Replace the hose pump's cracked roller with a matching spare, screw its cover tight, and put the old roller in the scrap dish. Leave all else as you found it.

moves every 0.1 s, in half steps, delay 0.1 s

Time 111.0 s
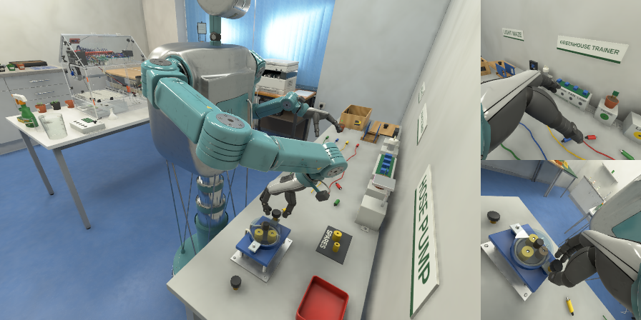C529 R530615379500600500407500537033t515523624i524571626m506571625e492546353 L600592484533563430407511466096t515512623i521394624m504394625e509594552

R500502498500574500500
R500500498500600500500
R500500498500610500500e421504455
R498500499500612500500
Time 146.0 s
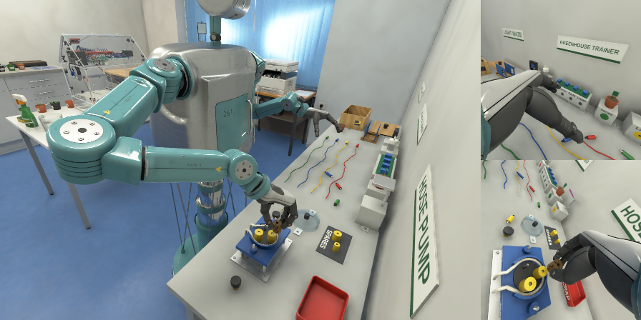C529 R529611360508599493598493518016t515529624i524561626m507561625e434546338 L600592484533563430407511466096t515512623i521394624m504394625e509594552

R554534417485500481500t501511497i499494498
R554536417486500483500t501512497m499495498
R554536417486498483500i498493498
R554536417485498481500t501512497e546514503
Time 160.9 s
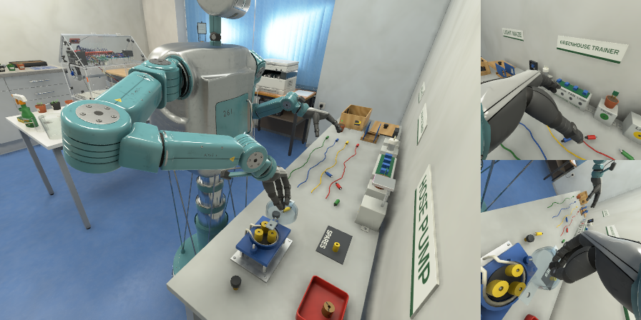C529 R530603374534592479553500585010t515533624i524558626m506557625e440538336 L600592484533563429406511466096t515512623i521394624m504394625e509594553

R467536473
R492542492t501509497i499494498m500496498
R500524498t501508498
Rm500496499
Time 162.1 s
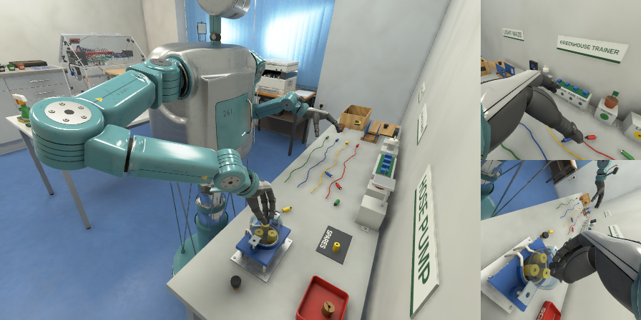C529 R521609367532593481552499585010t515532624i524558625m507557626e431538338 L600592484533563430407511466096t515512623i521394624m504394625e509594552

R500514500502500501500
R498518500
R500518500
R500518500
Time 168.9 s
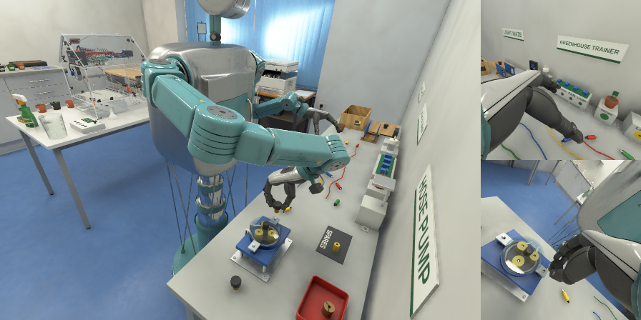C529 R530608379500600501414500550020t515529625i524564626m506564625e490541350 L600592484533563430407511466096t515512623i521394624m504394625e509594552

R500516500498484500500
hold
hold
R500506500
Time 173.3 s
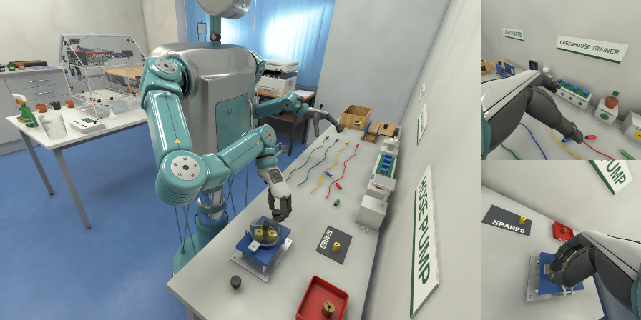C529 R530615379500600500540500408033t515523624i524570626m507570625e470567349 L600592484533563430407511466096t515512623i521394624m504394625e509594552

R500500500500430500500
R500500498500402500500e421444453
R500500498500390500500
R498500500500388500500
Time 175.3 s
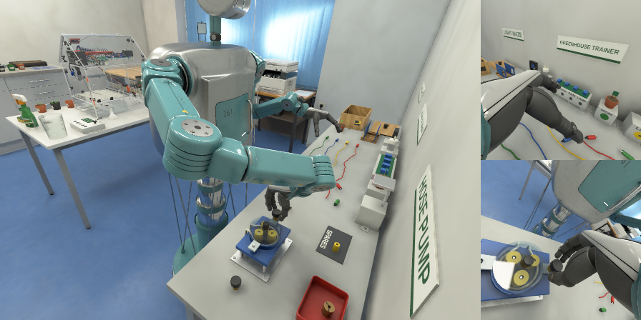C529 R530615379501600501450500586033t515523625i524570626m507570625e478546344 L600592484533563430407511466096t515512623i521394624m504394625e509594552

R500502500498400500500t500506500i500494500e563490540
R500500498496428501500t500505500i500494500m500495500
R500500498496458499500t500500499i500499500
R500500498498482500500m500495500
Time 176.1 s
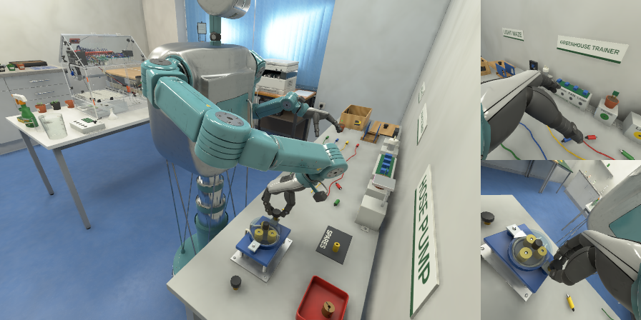C529 R531615379500600500411500547020t515529624i524564626m507564625e492545352 L600592484533563430407511466096t515512623i521394624m504394625e509594552

R500502498500602500500i498490497
R500502498500612500500t503515496
R500502498500614500500e409500456
R498502499502614500500
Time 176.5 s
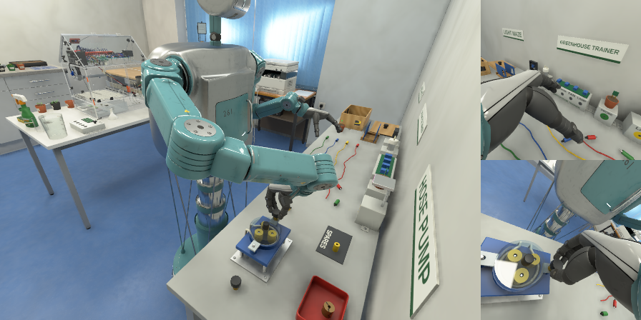C529 R530615379500600499465501594019t514530624i524564626m506564625e479546345 L600592484533563429406511466096t515512623i521394624m504394625e509594552

R498502499501614498500
R498502499500614498500e407484473
R498502499500606500500
R500502498502590500500
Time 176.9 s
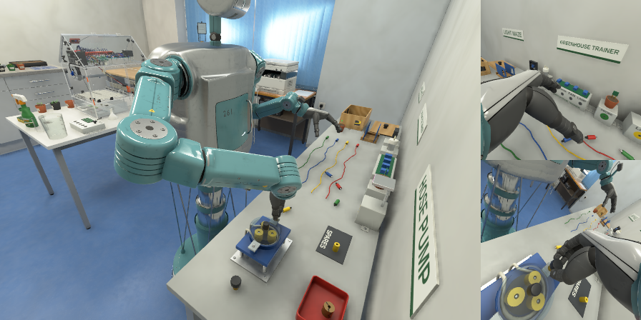C529 R530615379500600499544501590019t514530624i524564626m506564625e460545338 L600592484533563429406511466096t515512623i521394624m504394625e509594553

R498502499501578498500
R498502500500572498500
R498502500500570500500
R498502500500570500500
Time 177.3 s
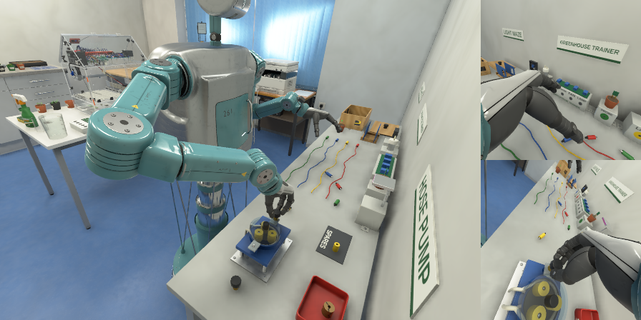C529 R530615379500600499585501553019t514530624i524564626m506564625e450542336 L600592484533563430406511466096t515512623i521394624m504394625e509594553

R498502500500574500500
R498502500500586500500
R498502500500598500500t504515496
R498502500500606498500
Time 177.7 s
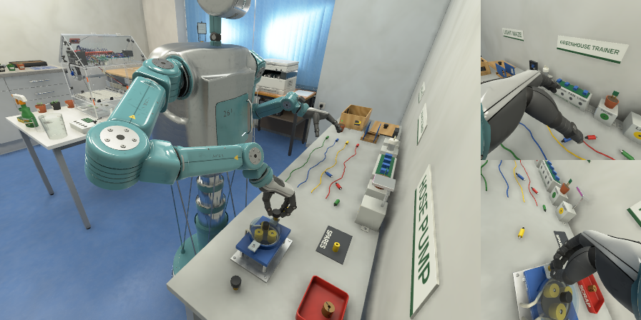C529 R530615379499600500600501498019t514530624i524564626m506564625e447548338 L600592484533563430407511466096t515512623i521394624m504394625e509594552

R500502500500612498500
R500502502500614500500e588564538
R500502502500612500500t503512497i498491498m500494498
R500502502498588500500t501505499i499497499m500498499
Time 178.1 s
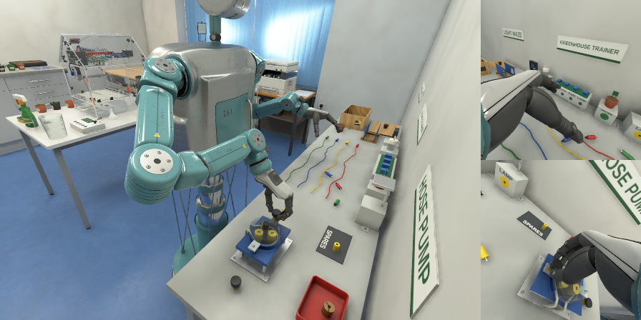C529 R530615379501600501569500427019t515530624i524564626m506564625e459561343 L600592484533563430407511466096t515512623i521394624m504394625e509594552

R499502502498558500500t500500499i500501500m500501500
R499502502499528502500t500499500i500502500m500502500
R498502500499510502500t501499500i500502500m500502500
Rt501498500i500502500m500502500
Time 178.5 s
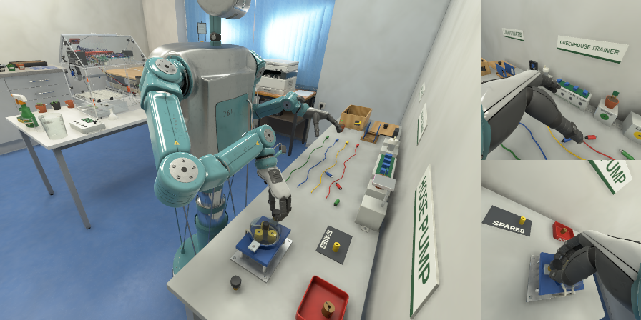C529 R530615379501600500538500408023t514528624i524566626m506566625e469568350 L600592484533563430407511466096t515512623i521394624m504394625e509594552

Rt501495500i500506500m500505500
Rm500504500
Rt500497500i500503499
hold
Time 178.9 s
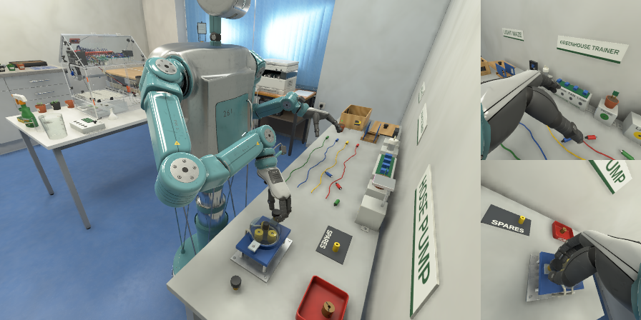C529 R530615379500600500538499407032t515523624i524571626m506570625e470569350 L600592484533563430407511466096t515512623i521394624m504394625e509594552

R502500500500490500500
R502498500500476500500e486480483
R500498500500446500500
R500500500500414500500
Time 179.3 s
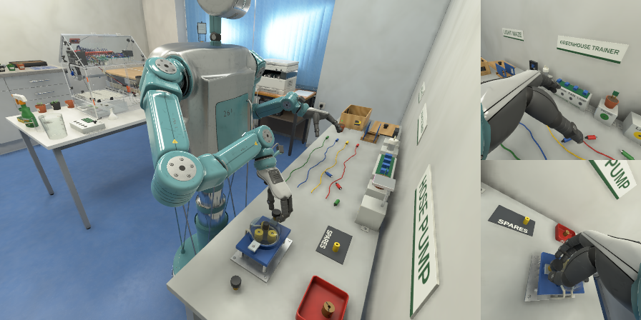C529 R530615379500600500549499413032t515523624i524571625m506570625e468567349 L600592484533563430407511466096t515512623i521394624m504394625e509594552

R498500499500394500500
R500498498500388500500e414432459
R500500498500386502500
R500500500502388501500
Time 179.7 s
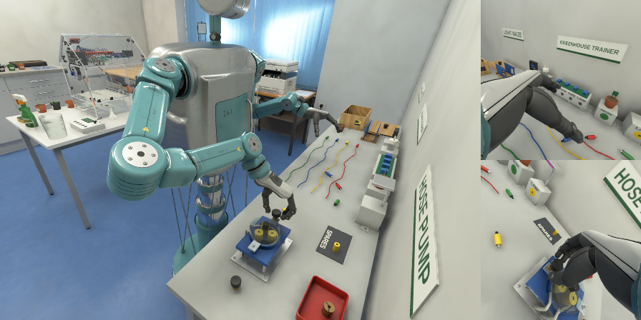C529 R530615379500600499595500470032t515523624i524571625m506570625e453556340 L600592484533563430407511466096t515512623i521394624m504394625e509594552

R500498500502400500500e479438482
R501496498501416498500
R501498498501428498500
R503498497502432500500
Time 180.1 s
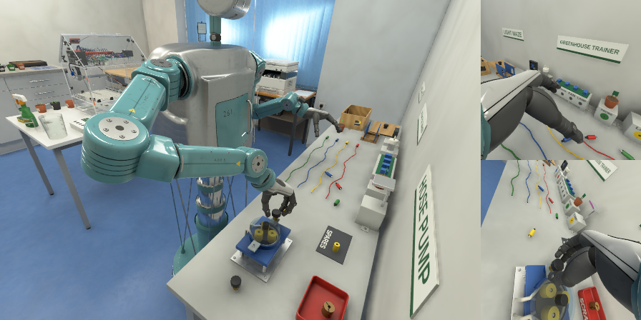C529 R530615379500600499593501536032t515523624i524571625m506570625e448544337 L600592484533563430407511466096t515512623i521394624m504394625e509594552

R503500497500432500500
R503500497500432500500
R500500500500428500500e529528507
R499500502500414500500
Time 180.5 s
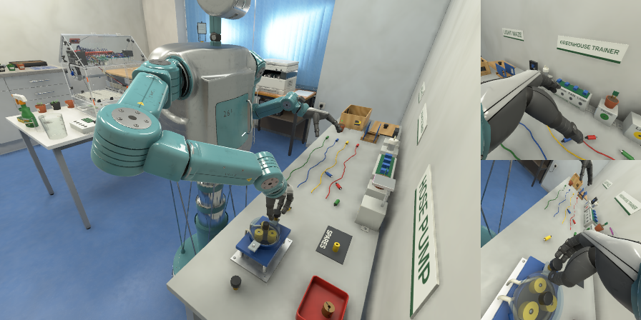C529 R530615378500600499566501575032t515523624i524571625m506570625e454540336 L600592484533563430407511466096t515512623i521394624m504394625e509594552

R499500502500398500500
R503498503500388500500
R502498501500386500500
R500500502500386500500e598504538
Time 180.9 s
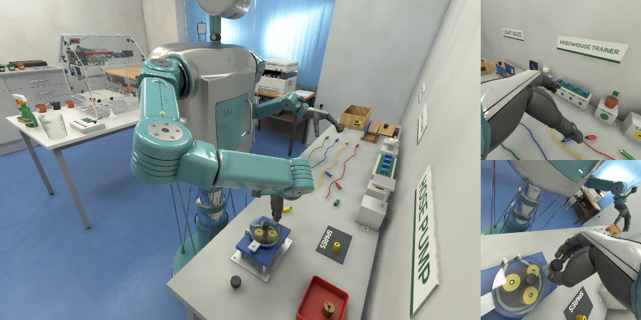C529 R530615379501600500498500600032t515523624i524571625m506570625e466546340 L600592484533563430407511466096t515512623i521394624m504394625e509594552

R500502500498386500500t500503500i500499500m501498500
R502500500496386501500t500505500i500496500m501496500
R500500500496390501500t500505500m500496500e577490545
R500500500498414500500t500504500i500496500m500495500
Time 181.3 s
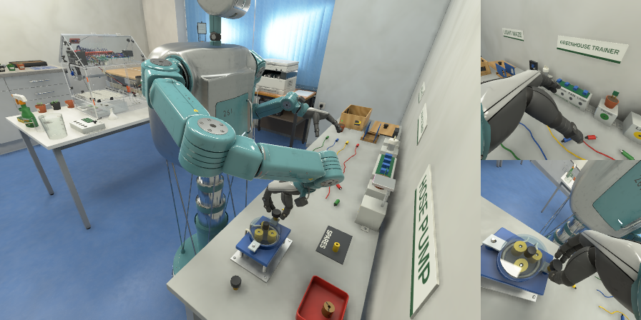C529 R531615379501600501426500568027t515526624i524569625m507568625e485547348 L600592484533563430407511466096t515512623i521394624m504394625e509594552

R500500498498442500500t500499500i500496500m500495500
R500502500498470500500m500495500
R500502500498492500500i500496500m500501500
R501500498498514500500t500502499i499500500m500499499
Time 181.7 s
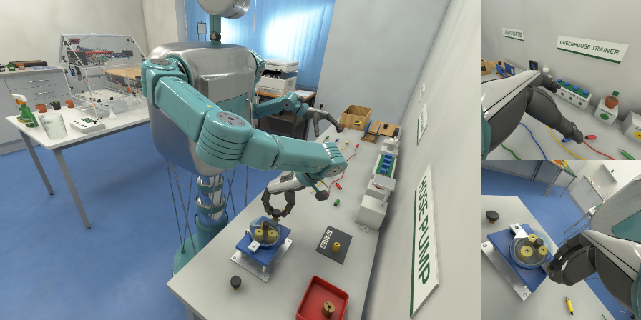C529 R530615380500600500407500537023t515526624i524565625m506563625e492545353 L600592484533563430407511466096t515512623i521394624m504394625e509594552

R501500498500532498500t500509498i499498499m500497498
R500502498500564498500t501512497i499496498m500494498e465500474
R500502498500594500500t501512498i499495499m500493498
R500500498500610500500t501510498
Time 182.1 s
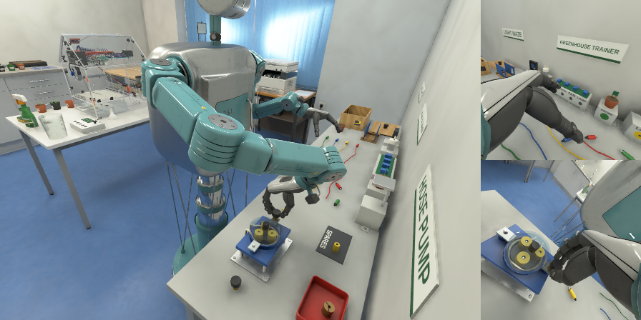C529 R530615379500600499424501565020t515529624i524564625m507564625e489546351 L600592484533563430406511466096t515512623i521394624m504394625e509594552

R500500498502612500500t502511497i499495499m499493498e413504455
R498502499502612500500t502513496i499494498m499492497
R498502499500614500500
R498502499500614500500e404488470
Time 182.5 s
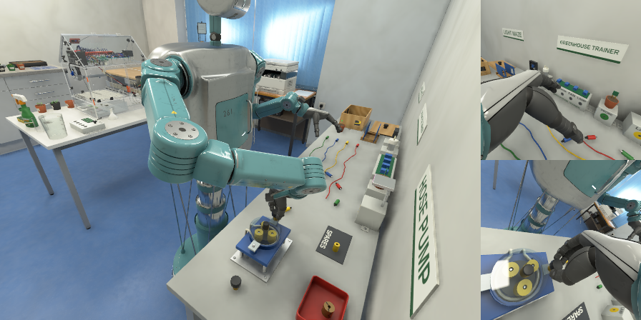C529 R530615379500600499494501600019t515529624i524564625m506564625e472546342 L600592484533563429406511466096t515512623i521394624m504394625e509594553

R498502499500612498500
R498502499500600498500
R498502499501586498500
R498502500502578500500
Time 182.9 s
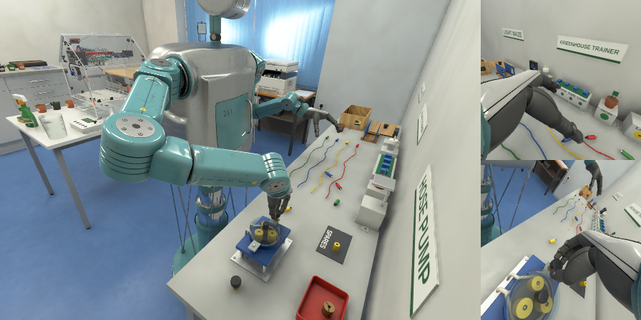C529 R530615379500600499564501577019t515530624i524565625m506564625e455543337 L600592484533563429406511466096t515512623i521394624m504394625e509594553

R498502500502574500500
R496502501500570500500
R496502501500570500500
R499502502500580500500
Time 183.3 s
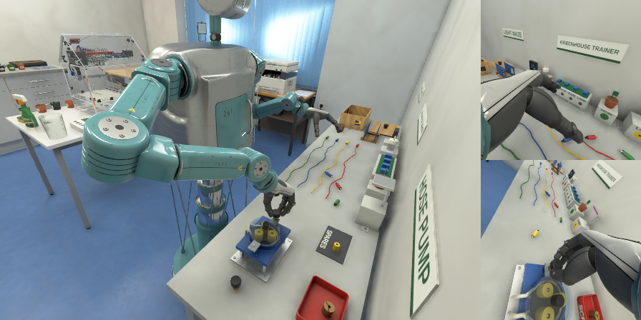C529 R530615379500600500594501534019t515530624i524565625m506564625e448544337 L600592484533563430406511466096t515512623i521394624m504394625e509594553

R499502502500594500500
R499502502500604498500
R499502502500610498500
R500502502500612500500e580562534
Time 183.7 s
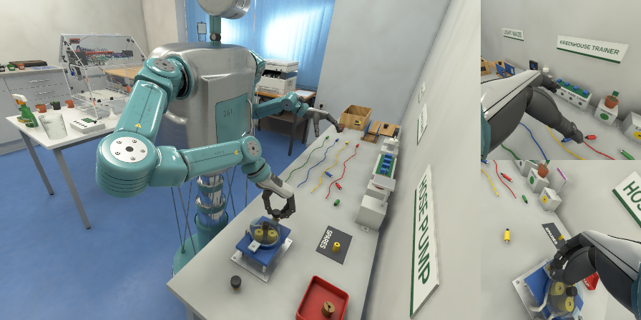C529 R530615379500600500595500468019t515530624i524565625m506564625e450553339 L600592484533563430407511466096t515512623i521394624m504394625e509594552

R500502502500614500500
R500500502498598500500t501506498i499497499m500496498
R499500502498570500500t500501500i500501500m500501500
R499500502499540502500t500499500
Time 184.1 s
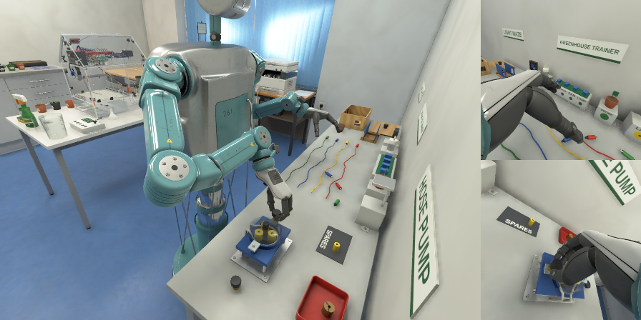C529 R530615379501600500549500413020t515529624i524565625m506564625e465566347 L600592484533563430407511466096t515512623i521394624m504394625e509594552

Rt500499500i500502500m500502500
Rt500498500i500502500m500502500
R500502500500500500500t501497500i500503500m500502500
Ri500503500m500503500
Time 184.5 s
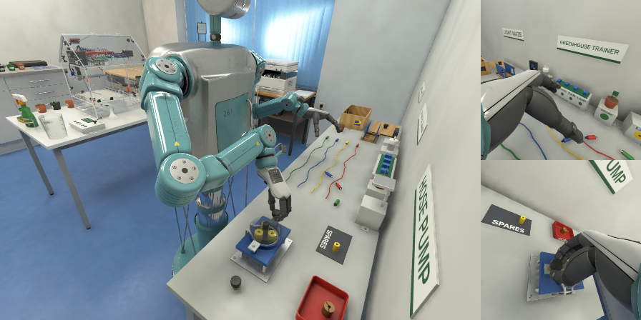C529 R530615379500600500538500408025t515527624i524568625m506567625e469569350 L600592484533563430407511466096t515512623i521394624m504394625e509594552

R500500500500498500500t500498500m500504500
R500500500500484500500t500498500e493486487
R502500500500466500500
R500500498500434500500
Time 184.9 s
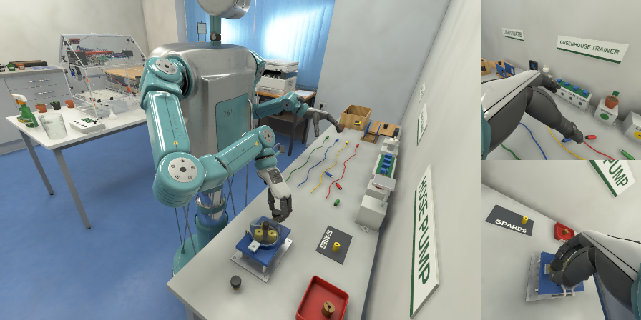C529 R530615379500600500545500411031t515524624i524570625m506571625e469568349 L600592484533563430407511466096t515512623i521394624m504394625e509594552

R500500498500404500500t500499501
R498500499500390500500e413434455
R498500500500386500500
R500500500500388502500
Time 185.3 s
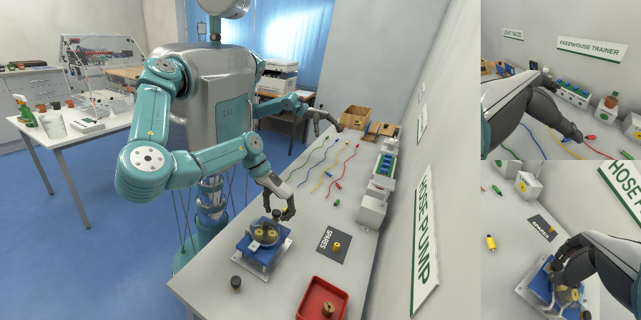C529 R530615379500600499591500458032t515523625i524570625m506571625e456559341 L600592484533563430407511466096t515512623i521394624m504394625e509594553

R500500500502392501500e464434480
R501498498502406500500
R501496498501422498500
R501498498502430500500
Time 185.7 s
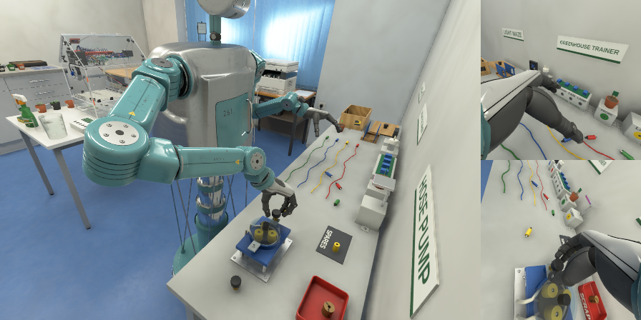C529 R530615379499600499596501529032t515523625i524570625m506571625e448546337 L600592484533563430407511466096t515512623i521394624m504394625e509594552

R501498498502432500500
R503500497500432500500
R502500500500430500500e528512504
R500500502500424500500
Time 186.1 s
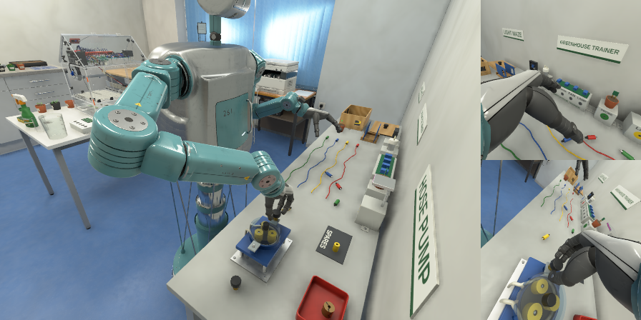C529 R530615378500600499571501570032t515523625i524570625m506571625e452540337 L600592484533563430407511466096t515512623i521394624m504394625e509594552

R499500502500408500500
R500498502500392500500
R503498503500386500500
R503500503500386500500
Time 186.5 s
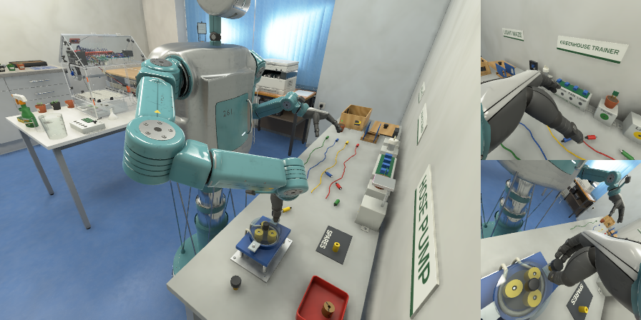C529 R530615379500600500510500599032t515523625i524570625m506571625e463545339 L600592484533563430407511466096t515512623i521394624m504394625e509594552

R500502502500386500500
R500502500498386500500t500506500i500497501m500496500e591496544
R500500500496386501500m500495500
R500500500496398501500t500506500i500496500m500495500
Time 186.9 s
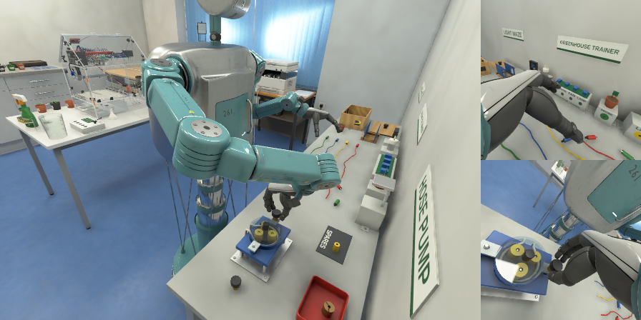C529 R530615379501600501435500576028t515526625i524569625m506569625e482547347 L600592484533563430407511466096t515512623i521394624m504394625e509594552

R500500500498426500500t500503500i500494500m500495500
R500500498498454500500t500500499i500494500m500495500
Ri500499500m500495500e512492507
R500502498498500500500t500505499i500498499m500499500
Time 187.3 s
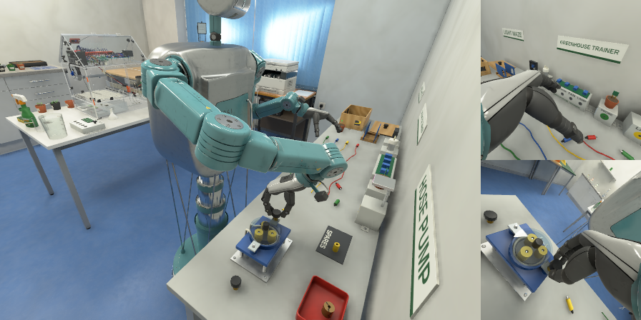C529 R530615379500600501407500537022t516527625i524564626m506564626e492546353 L600592484533563430407511466096t515512623i521394624m504394625e509594552

R501502498500520500500t500513497i499496498m500498498
R501502498500544500500t501517496i499492498m500495497
R500502498500576498500t501513497i499494499m500495498
R498502499500600498500t502512497i499494498e436504458
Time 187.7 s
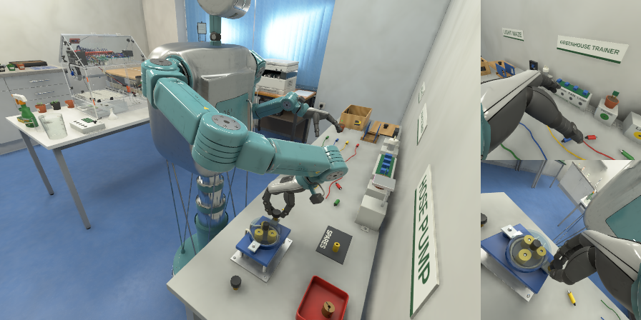C529 R531615379500600500417500556019t514530624i524564626m506564625e490546352 L600592484533563430407511466096t515512623i521394624m504394625e509594552

R498502499500612500500t503513497i499493498m500494498
R500502498500614500500t503515496i498492498m500493497
R500502498500614500500t504517496m500492497e404496462
R498502499502614500500
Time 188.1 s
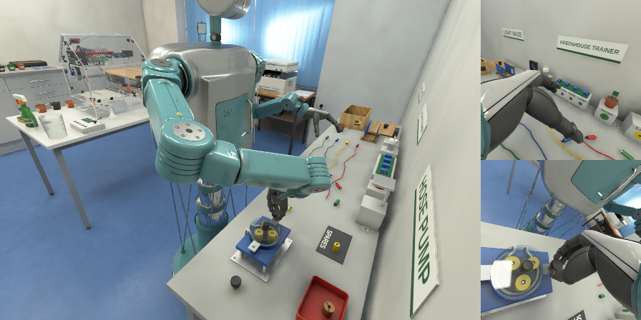C529 R531615379500600499482501598019t514530624i524564626m507564625e475547343 L600592484533563429406511466096t515512623i521394624m504394625e509594553

R498502499502614500500t503516495i499491497
R498502499500608498500m499492497e417480479
R498502500500594498500
R498502500501580498500
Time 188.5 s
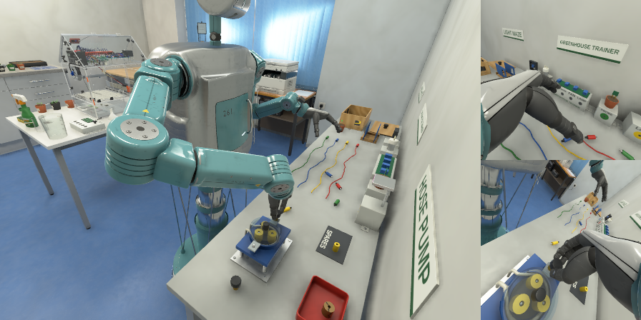C529 R530615379500600499557501582019t515530624i525565625m506564625e456545338 L600592484533563430406511466096t515512623i521394624m504394625e509594552

R498502500502574500500
R498502500502574500500
R499502502500574500500
R499502502500576500500
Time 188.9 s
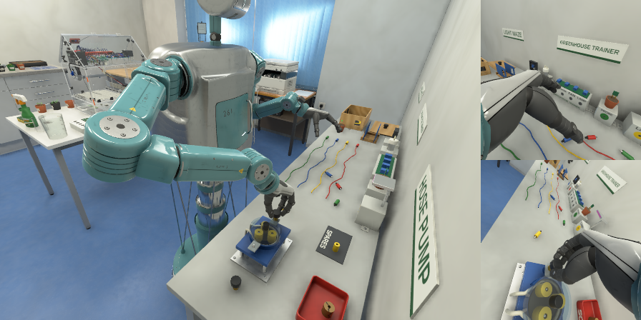C529 R530615379500600500591500541019t515530624i525565625m506564625e449543337 L600592484533563430407511466096t515512623i521394624m504394625e509594552

R499502502500588500500
R499502502500600500500
R500502502500608498500
R500502502500612498500t504515496
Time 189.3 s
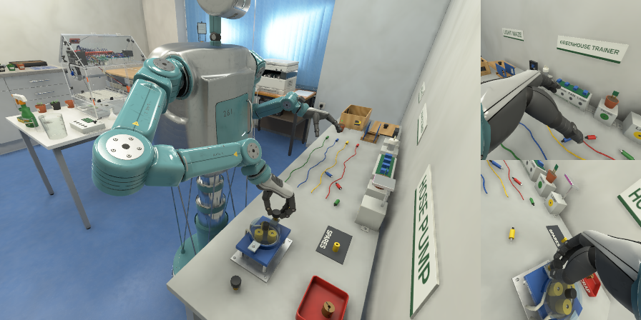C529 R530615379500600500597500477019t515530624i525564625m506564625e448552339 L600592484533563430407511466096t515512623i521394624m504394625e509594552

R500502500500614500500e584566541
R500502502500610500500t503512497i498493498m500494498
R500502502500584500500t500504499i499498499m500498499
R500502502498554500500t499500500i500501500m500501500
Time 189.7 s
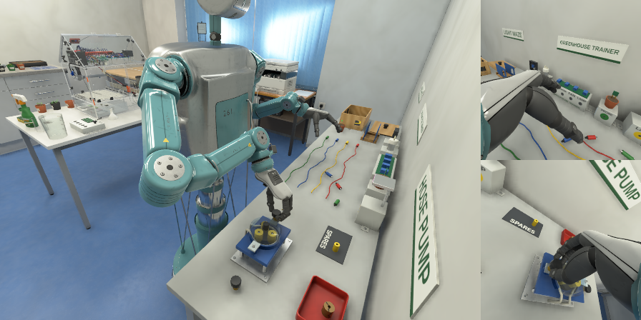C529 R530615379501600500554500416019t515529624i524564625m506564625e463565346 L600592484533563430407511466096t515512623i521394624m504394625e509594552

R498502500499526502500t500499500i501502500m500502500e526510514
R498500500500510502500t500499500i500502500m500502500
R500500500t501498500i500503500m500502500
Rt501495500i500505500m500505500
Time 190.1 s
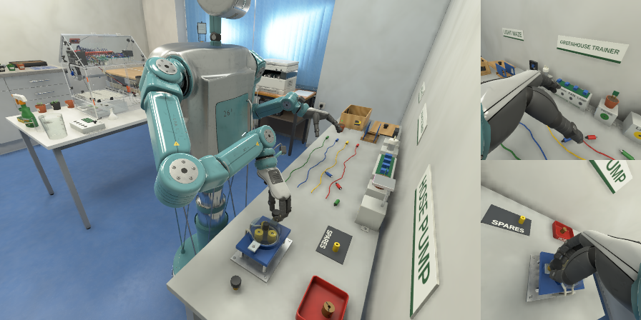C529 R530615379501600500538500407024t514527625i525567625m506566625e469569350 L600592484533563430407511466096t515512623i521394624m504394625e509594552

Ri500504500
hold
hold
R500500500498484500500
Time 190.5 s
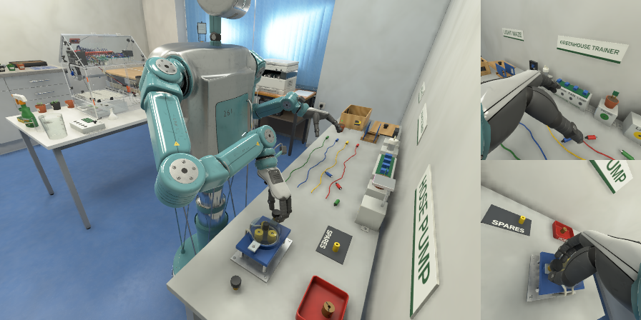C529 R530615379500600500538500407032t515523625i524571625m506570625e469569350 L600592484533563430407511466096t515512623i521394624m504394625e509594552

R500500500498464500500
R500500498500432500500i499500500
R500502498502404501500
R498500499500390500500e415434455
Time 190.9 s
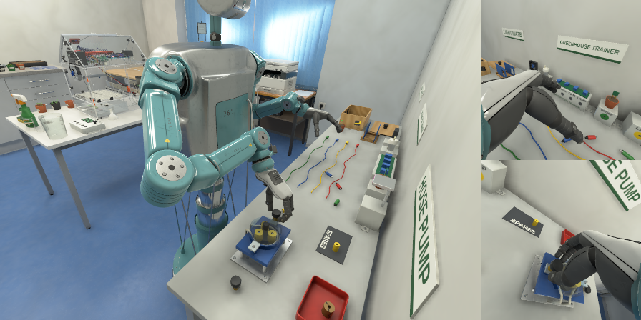C529 R530615379500600500567500426033t515523625i524571625m506571625e464566346 L600592484533563429406511466096t515512623i521394624m504394625e509594552

R498500500500388500500
R498500500502388500500
R500500500502392501500e464434480
R501498498502406500500
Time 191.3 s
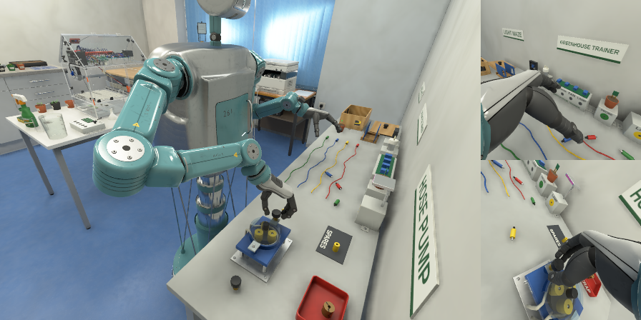C529 R530616379499600499600501497033t515523625i523571625m506571625e448553339 L600592484533563430406511466096t515512623i521394624m504394625e509594553

R501496498501420498500
R501498498502428500500
R501498498500430500500
R504500499500430500500
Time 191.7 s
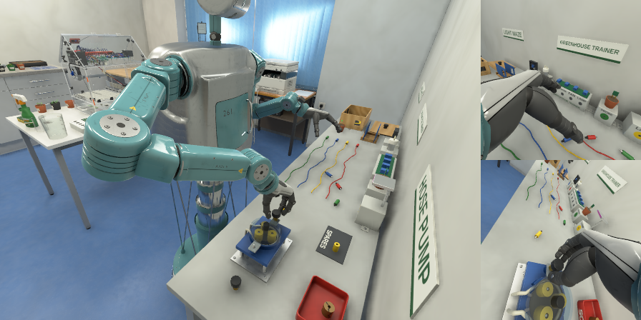C529 R530615379500600499585501552033t515523625i523571625m506571625e449543337 L600592484533563430407511466096t515512623i521394624m504394625e509594552

R502500500500428500500
R500500502500418500500e539530509
R499500502500402500500
R500500502502392501500
